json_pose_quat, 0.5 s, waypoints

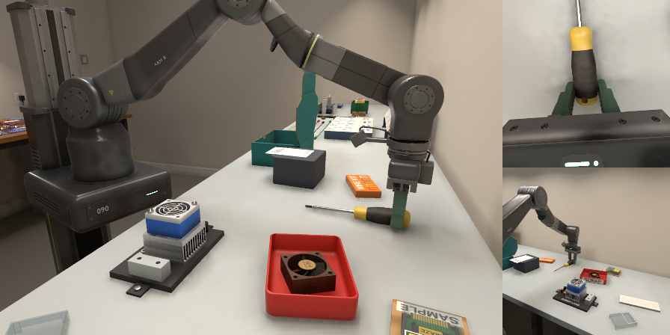R 715 229 816, 0 0 -100, -20 98 0, 33. Camera 853 -383 1089, -60 75 -29, 78 62 -1
{"arm": {"position": [0.715, 0.229, 0.816], "rotation": [0.002, 0.099, -0.995, 0.000], "gripper": 0.033}}

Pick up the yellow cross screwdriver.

{"arm": {"position": [0.712, 0.228, 0.836], "rotation": [0.032, 0.099, -0.995, 0.003]}}
